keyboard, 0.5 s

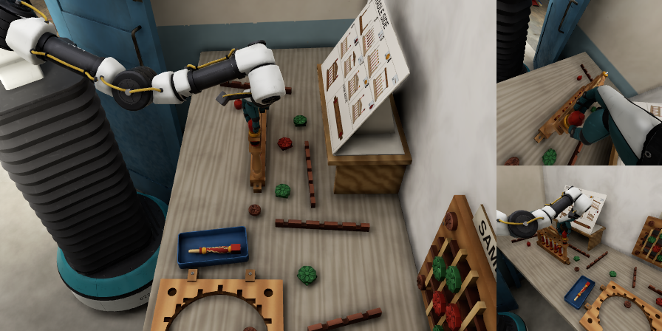R -36 780 886, 0 100 0, -25 0 97, 31, tips 16 23 124, 24 69 125, 6 68 125, -10 41 62, -22 39 56. Base. Camera 1024, -5 73 68, 100 6 0

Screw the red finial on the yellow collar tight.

> d1 e24 x5 thumb 0 2 0 index 0 -3 0 middle 0 -3 0
